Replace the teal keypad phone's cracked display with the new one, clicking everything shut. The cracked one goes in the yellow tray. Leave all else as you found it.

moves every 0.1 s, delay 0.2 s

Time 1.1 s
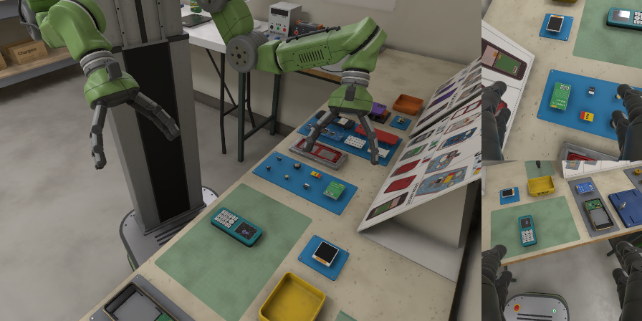C539 R453589372543574449423500436126t518426647i518574647m482574647r482426647e378556463 L559608395485583447409509540126t518574647i518426647m482426647r482574647e506577468

hold
B500495498
B501484492
B502469485
B502456479
B502448475
B502448475
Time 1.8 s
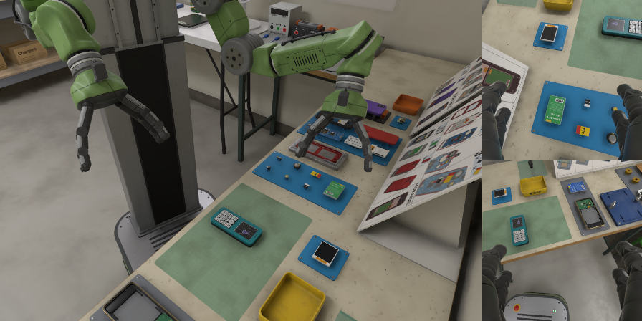C539 R442588366540574447421500439126t518426647i518574647m482574647r482426647e370556459 L548609384482583447410508544126t518574647i518426647m482426647r482574647e498577459

R498500500 B502454478
L503500503 B501467484
B501483491
hold
hold
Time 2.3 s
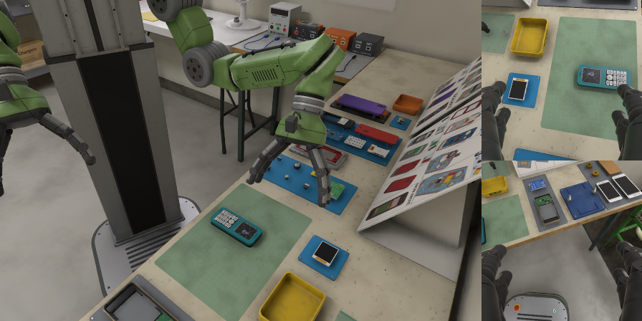C539 R416589353538574445417501445126t518426647i518574647m482574647r482426647e352556451 L524608364480584449414509550126t518574647i518426647m482426647r482574647e481577443

hold
hold
hold
hold
hold
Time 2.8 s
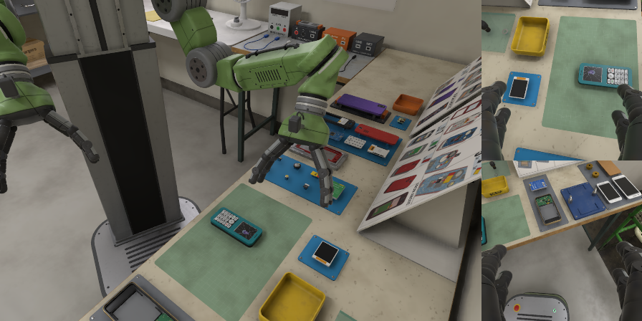C539 R418589354537574444417500445126t518426647i518574647m482574647r482426647e353556451 L526608365479583449414509550126t518574647i518426647m482426647r482574647e481577443

hold
hold
Rt500502501i500499500m500499500r500501500
Rt500524508i500488505m500488505r500512505
Rt500557510i500466510m500466510r500534510
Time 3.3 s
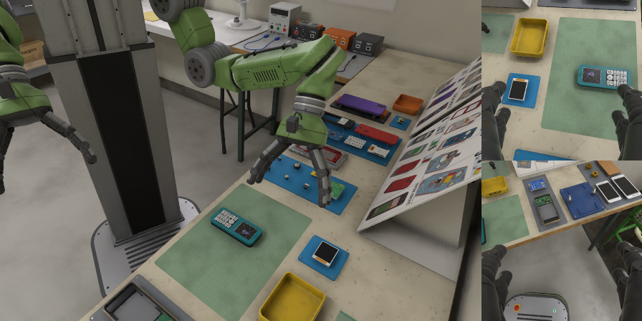C539 R418589354537574444417500445126t518426647i518573647m482573647r482427647e353556451 L526608365479583449414509550126t518574647i518426647m482426647r482574647e481577443

Rt500584498i500451509m500451509r500549509
Rt500589477i500453505m500453505r500547505
Rt500558476i500463500m500463500r500537500
Rt500527484
Rt500515490i500486499m500493499r500507499
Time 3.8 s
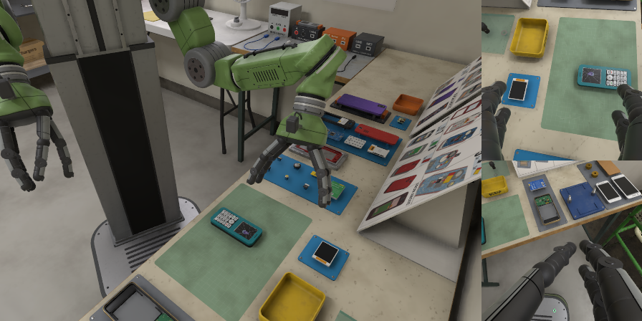C539 R418589354537574444417500445000t518522644i518531658m482521657r482479657e353556451 L526608365479583449414509550126t518574647i518426647m482426647r482574647e481577443

Rt497508494i500478494m500495495r500505495
Rt490496499i500475480m500494483r500506483
Rt485482502i500475462m500496464r500504464
Rt487478502i500484458m500501458r500499458
Rt492483501i500491467m500505469r500495469
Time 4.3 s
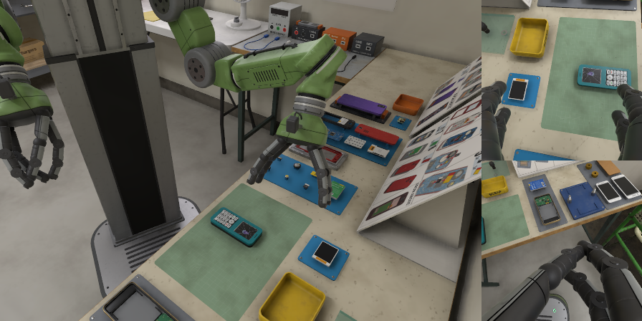C539 R418589354537574444417500445000t509517644i518521646m482506640r482494640e353556451 L526608365479583449414509550126t518574647i518426647m482426647r482574647e481577443

Rt496491500i500503486
Ri500504497
Rt499500500i500502497m500502498r500498498
Rt499501500i500500496
Rr500500499
hold
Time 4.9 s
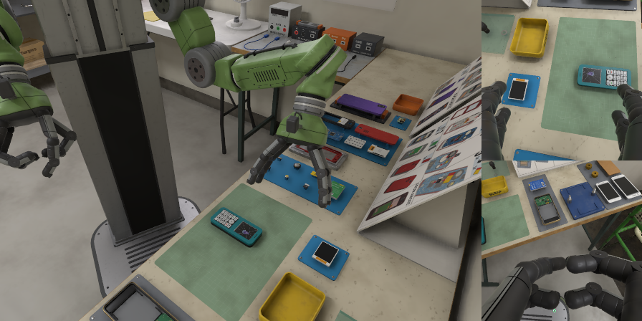C539 R418589354537574444417500445000t500499646i518512612m482511609r482489609e353556451 L526608365479583449414509550126t518574647i518426647m482426647r482574647e481577443

Rt500498502i500499499
Rt500500501i500499499
hold
hold
Rt500501500
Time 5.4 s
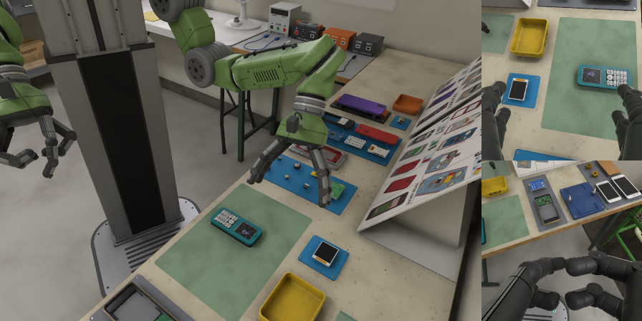C539 R418589354537574444417500445000t500499647i518511608m482511608r482489608e353556451 L526608365479583449414509550126t518574647i518426647m482426647r482574647e481577443

hold
R501501501 L499500500501499500500t500496500i500504500m500504500r500496500
R506503501501499499500 L498501499502496501500t500490500i500510500m500510500r500490500
R512505502 L495502498504493502500t500488500i500512500m500512500r500488500
R518508503502498499500 L493504498506490504500t500490500i500511500m500511500r500489500
R523511504503497498500 L492505497508487505500t500493500i500511500m500511500r500489500
R527513505504496498500 L491506496510485505500t500495500i500511500m500511500r500489500
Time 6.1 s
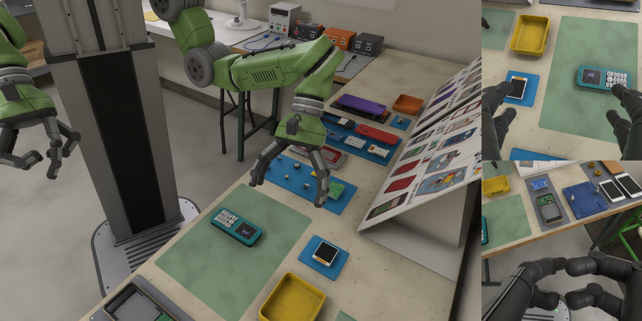C539 R422590355538575446417501444000t500500647i518511608m482511608r482489608e348558445 L525609364481585451410505544110t518563647i518437647m482437647r482563647e481577443

R529513506504496498500 L491507495510483505500t500495500i500511500m500511500r500489500
R530513506504496498500 L490507496510483505500t500494499i500511499m500511499r500489499
R530514506504496497500e508520474 L490507496510482505500t500493500i500511495m500511495r500489495e499497498
R531513506504496497500 L490507496510482504500t500492500i500512490m500512490r500488490e499497495
R530513506504496497500 L490507496510482504500t500491499i500506493m500506493r500494493e500498494
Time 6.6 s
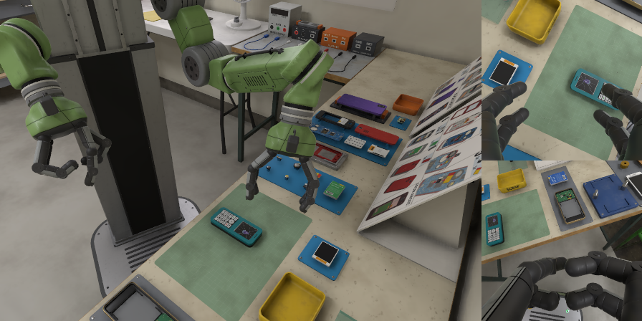C539 R436597357544577453421508439000t500500647i518511608m482511608r482489608e348566429 L520613362485591462402490516083t518553647i518454646m482454646r482546646e480576442

R530513506504496498500 L490506496510482503500t500491495i500503494m500503494r500497494e500497494
R530514506504496498500 L490507496509482503500t500491492i500501498m500501498r500499498e500498494
R530514506504496497500 L490507496509481502500t500494496i500503498m500503498r500497498
R529514507504496497500 L490508497509481501500t500494503i500510498m500510498r500490498
R529513507504496497500 L491507497508481501500t500501501i500499500m500499500r500501500
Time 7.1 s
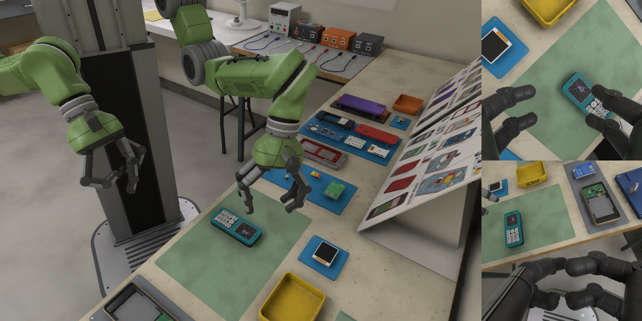C539 R452605360550578462426516435000t500500647i518511608m482511608r482489608e356573419 L515617360490596474403484481059t518539641i518464637m482464637r482536637e480574439

R529513506504496498500 L491507497508481501500t500499496i500499500m500499500r500501500
R530514505504496498500 L491507496508481501500t500500493i500495501m500495501r500505501
R531514505504496497500 L490508496508481500500
R530513504504496497500 L491508496508481499500
R529513503504496497500 L491508497507481498500
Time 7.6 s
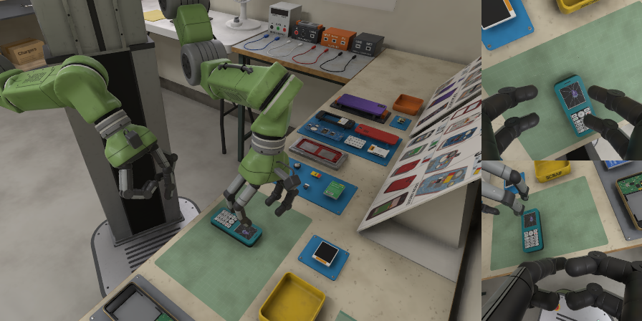C539 R468613363556578471431523431000t500500647i518511608m482511608r482489608e366577412 L511622359495599487416489447055t518536637i518465636m482465636r482535636e479573434

R530513503504496498500 L492507497506483498500
R529512502503496498500 L493506498506485499500
R527510501502496498500 L494505499505488499500
R523509501502498498500 L496503499503492499500
R518507501
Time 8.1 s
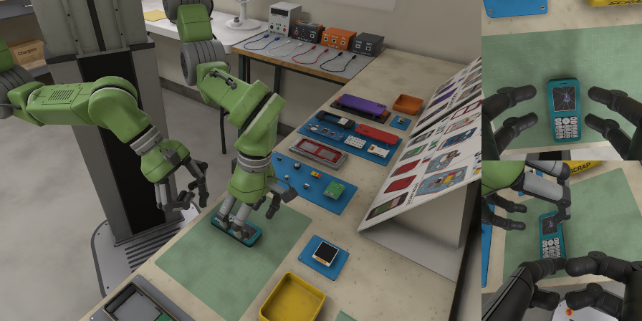C539 R484620364560577480437530428000t500500647i518511608m482511608r482489608e378580407 L507626357500600498436499423056t518536636i518464637m482464637r482536637e479571429

R512505501 L499499500500499500500
hold
L499500501
hold
R500499500
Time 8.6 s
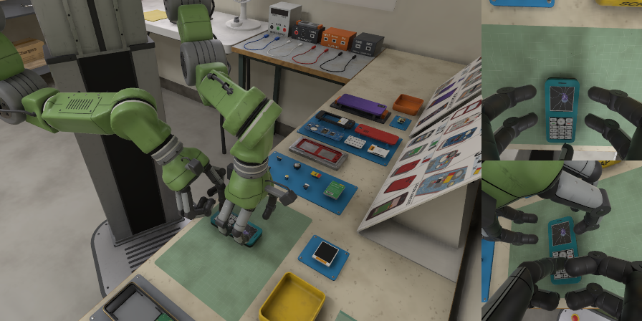C539 R491623364561577481438532428000t500500647i518511608m482511608r482489608e382581405 L506626357501600500440500420056t518536636i518464637m482464637r482536637e479570429

hold
hold
L499499501
hold
hold
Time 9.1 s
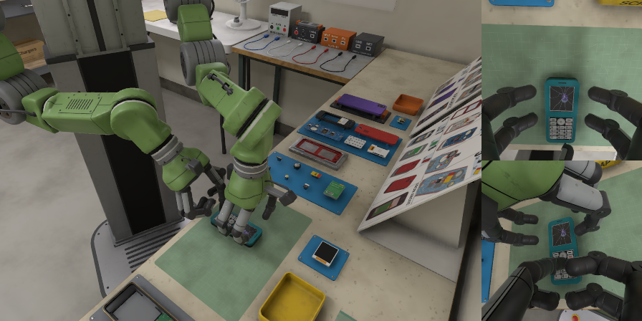C539 R492622364561577481438532428000t500500647i518511608m482511608r482489608e382581405 L506626357500600500440500420056t518536636i518464637m482464637r482536637e479570429

hold
R505506500500499500500 L499506501
R510513499 L499513502
R509517499 L499517502
R504516500 L499516502
R499515500 L499512502
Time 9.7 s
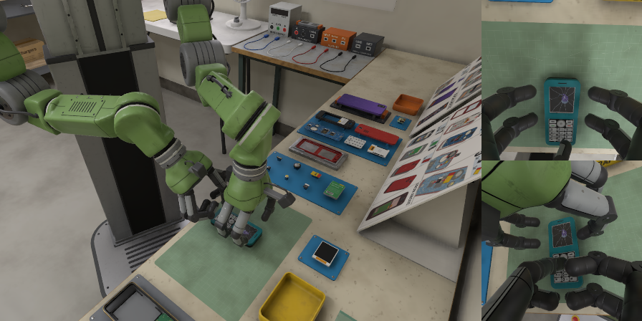C539 R494626364561577482439532428000t500500647i518511608m482511608r482489608e385581404 L506630357500600500440500420056t518536636i518464637m482464637r482536637e479572429

R497513500 L499508501
R495516501 L499504500
R494521501 L500502500
hold
hold
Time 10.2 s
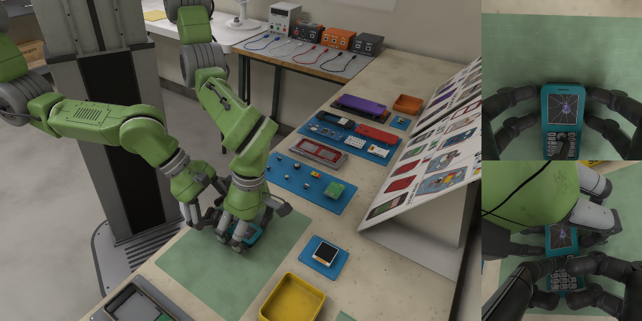C539 R495629364563575481440533428000t501500647i518511608m482511608r482489608e384581404 L505635358501600500440500420056t518536636i518464637m482464637r482536637e479572430

L502501499500500501500
hold
Rt498501499 L501500499
R496521500 Lt500498498i500502496m500502496r500498496
Rt498502499 L501501499t500491494i500508494m500508494r500492494
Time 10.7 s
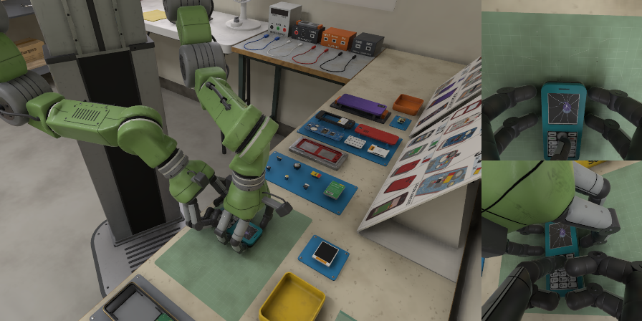C539 R495629364564574481440534428000t501499647i518511608m482511608r482489608e384582404 L505635358500600500440500420056t518536636i518464637m482464637r482536637e479572430

R495522500 Lt500488495i500511495m500511495r500488495
L502501499i500511497m500511497r500489497
Rt497502499 Lt500500502i500504499m500504499r500496499
L502500499t500495500i500512496m500511496r500488496
L502498499t500489497i500518493m500518493r500481493
